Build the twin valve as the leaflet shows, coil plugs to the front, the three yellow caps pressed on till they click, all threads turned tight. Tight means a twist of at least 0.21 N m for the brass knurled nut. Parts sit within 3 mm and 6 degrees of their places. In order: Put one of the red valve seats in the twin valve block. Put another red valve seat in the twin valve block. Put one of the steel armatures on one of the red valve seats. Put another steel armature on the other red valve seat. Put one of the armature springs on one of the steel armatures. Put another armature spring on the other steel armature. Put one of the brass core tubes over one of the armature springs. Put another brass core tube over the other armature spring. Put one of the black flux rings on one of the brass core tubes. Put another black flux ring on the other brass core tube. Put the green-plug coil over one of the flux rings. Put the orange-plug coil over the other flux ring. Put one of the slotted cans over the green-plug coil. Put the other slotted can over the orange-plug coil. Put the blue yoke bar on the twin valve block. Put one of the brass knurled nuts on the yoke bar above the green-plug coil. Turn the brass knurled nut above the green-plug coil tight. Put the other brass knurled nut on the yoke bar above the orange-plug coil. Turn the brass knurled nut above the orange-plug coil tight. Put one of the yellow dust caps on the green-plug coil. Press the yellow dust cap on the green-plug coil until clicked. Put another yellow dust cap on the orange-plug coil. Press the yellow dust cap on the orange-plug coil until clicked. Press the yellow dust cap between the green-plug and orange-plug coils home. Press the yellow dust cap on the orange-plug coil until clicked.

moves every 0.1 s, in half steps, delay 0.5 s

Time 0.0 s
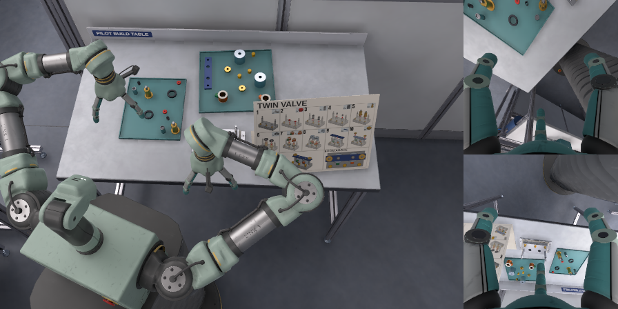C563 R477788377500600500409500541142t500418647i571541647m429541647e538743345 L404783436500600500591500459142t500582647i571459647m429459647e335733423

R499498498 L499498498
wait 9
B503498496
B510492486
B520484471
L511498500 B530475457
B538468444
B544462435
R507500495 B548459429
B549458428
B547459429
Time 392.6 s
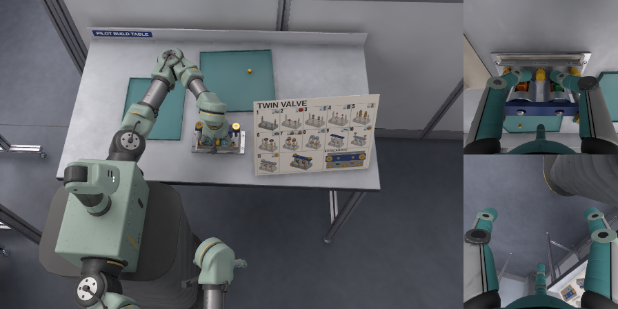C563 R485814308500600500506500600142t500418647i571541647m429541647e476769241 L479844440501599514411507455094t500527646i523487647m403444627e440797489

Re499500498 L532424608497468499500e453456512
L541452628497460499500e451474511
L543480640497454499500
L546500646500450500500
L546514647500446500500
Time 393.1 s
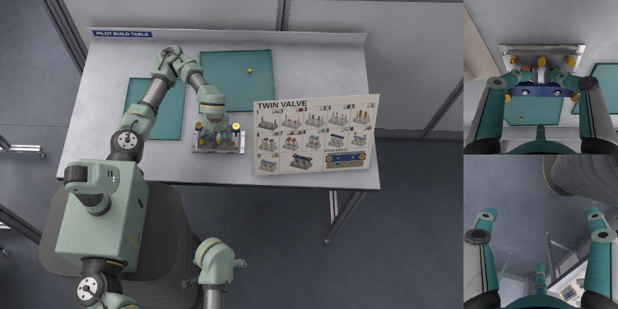C563 R485814308500600500506500600142t500418647i571541647m429541647e476769240 L481831443501599514412507452094t500527646i523487647m403444627e439790489

L547524645502444499500
L547530645502442499500
L547532645502442499500
L546534646503442501500
Re501500504 L547534643503442501500e552494485
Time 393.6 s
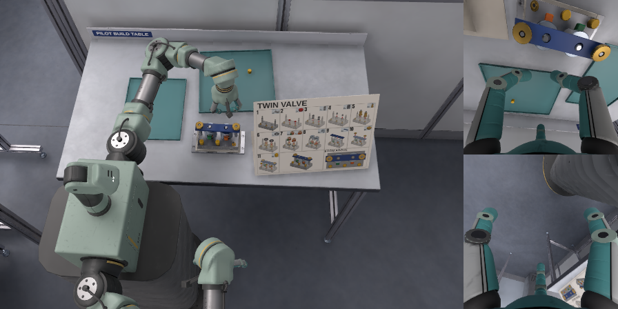C563 R485814308500600500506500600142t500418647i571541647m429541647e476769240 L488824464498599511426506433094t500527646i523487647m403444627e431787491

L546534641504446500500e567486479
L547532638504450500500e579480471
L543530627506458500500e594482466
L538530616506466500500
L532536595504474500500
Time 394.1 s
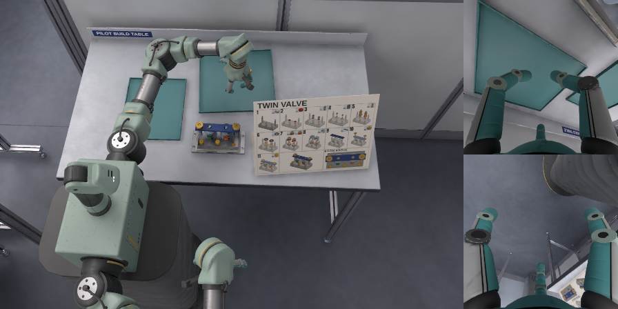C563 R485814308500600500506500600142t500418647i571541647m429541647e476769240 L498830495493599509458505409094t500527646i523487647m403444627e435788491

L525546574504480499500
L518552549504486499500
L510550526
L504538509
hold
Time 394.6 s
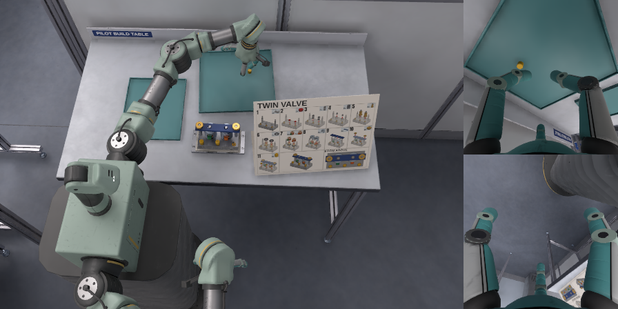C563 R485814308500600500506500600142t500418647i571541647m429541647e476769240 L506836519489599507486506401094t500527646i523487647m403444627e450785485

L497508497
hold
hold
hold
hold
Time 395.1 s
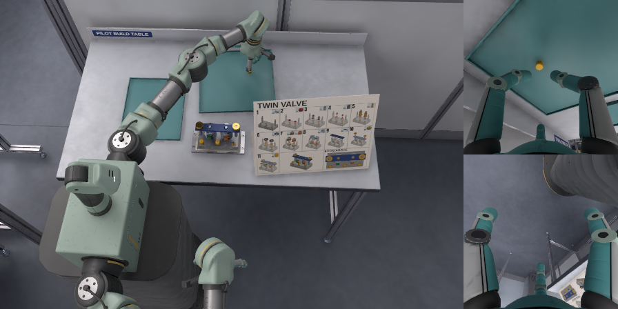C563 R485814308500600500506500600142t500418647i571541647m429541647e476769240 L509845528489599508494507400094t500527646i523487647m403444627e460789480

hold
hold
L496496495
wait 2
L496496495
hold
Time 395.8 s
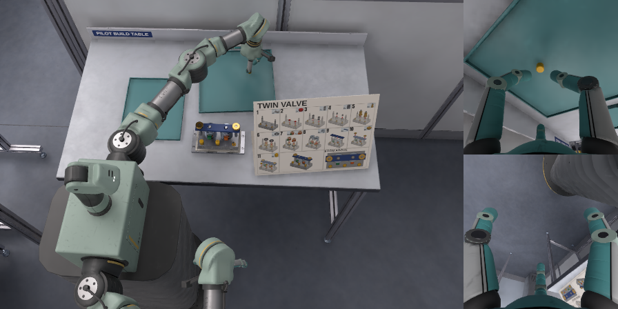C563 R485814308500600500506500600142t500418647i571541647m429541647e476769240 L509846528489599508494507400094t500527646i523487647m403444627e459789480

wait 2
L496506500
L494516502
L495530504
L494536502
L496534500
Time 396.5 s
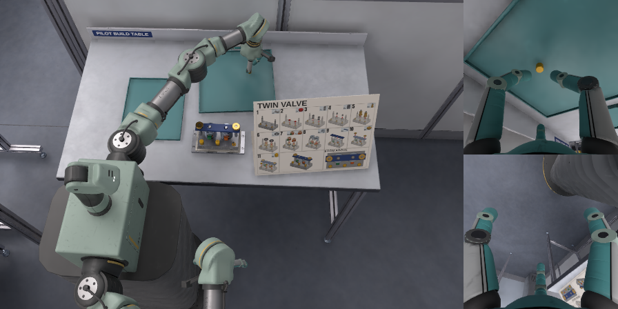C563 R485814308500600500506500600142t500418647i571541647m429541647e476769240 L509846528489599508494507400094t500527646i523487647m403444627e459789480

L495526498500500500500
L497516497
L496506495
hold
hold
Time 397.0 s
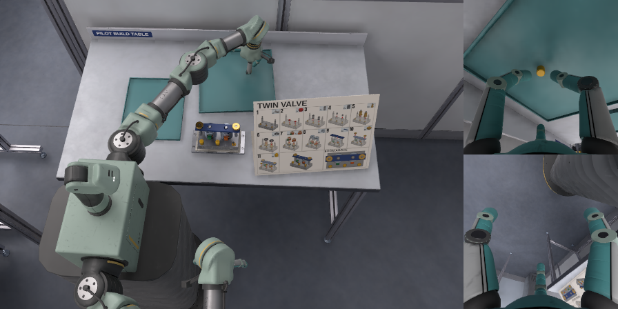C563 R485814308500600500506500600142t500418647i571541647m429541647e476769240 L509852529489599508494507400094t500527646i523487647m403444627e460792480

hold
hold
Lt500493500i495503500
hold
Lt500492500i495503500
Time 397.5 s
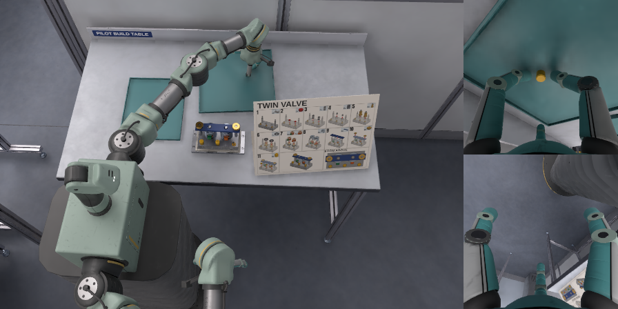C563 R485814308500600500506500600142t500418647i571541647m429541647e476769240 L509854529489599508494507400094t500527646i523487647m403444627e460793479

Li495502499
Li497502500
hold
hold
hold
hold
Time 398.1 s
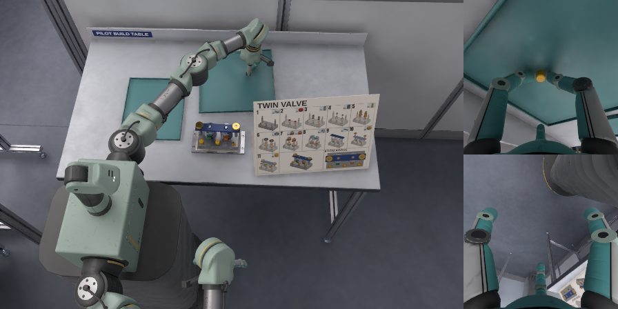C563 R485814308500600500506500600142t500418647i571541647m429541647e476769240 L509854529489599508494507400085t500519647i518490647m403444627e460793480

L496480495t500499500i498501499
L495464493
L489444478500504500500t500498500i497501498
L481430464500506500500
L470426441500510500500i498502499
L460430421500514500500t500498499i500502500
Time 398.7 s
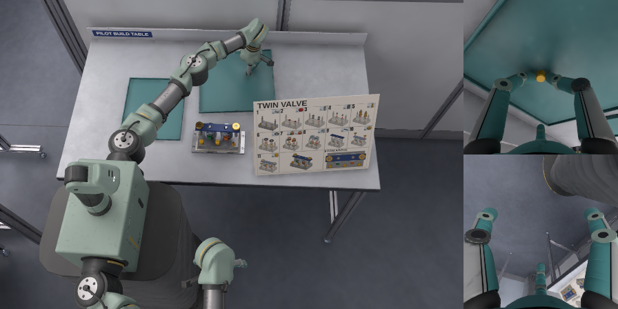C563 R485814308500600500506500600142t500418647i571541647m429541647e476769240 L508854529489599508494507400082t500518647i516491647m403444627e460793480

L454436402498518501500t500499498i501503501
L449444383497524499500i502503501
L444448367497530499500t500500499i502503501
L442452355497536499500
L440454350498540501500
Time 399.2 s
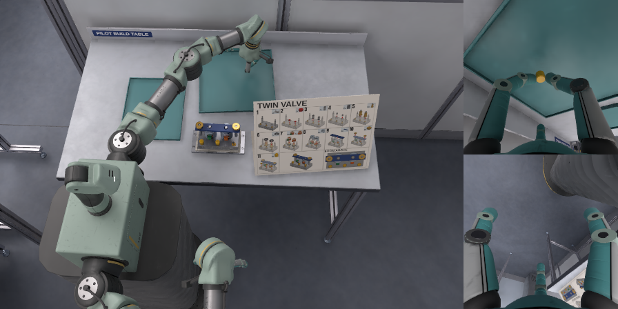C563 R485814308500600500506500600142t500418647i571541647m429541647e476769240 L507845525489599508491507401081t500517647i514491646m403444627e453789484

L442456344498544501500
L444456344498548501500
L450454343498552501500
L454452344498554501500
L464450342498558501500
